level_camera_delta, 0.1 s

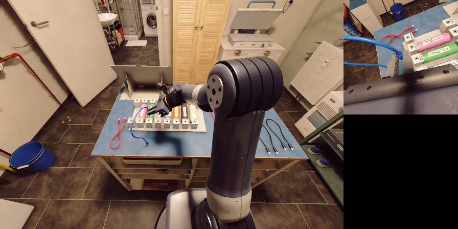R -112 493 471, -78 62 10, 12 -2 99, 12. Base. Camera 692, 0 74 68, 100 0 0

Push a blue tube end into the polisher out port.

R500539502500501500488 B500500500
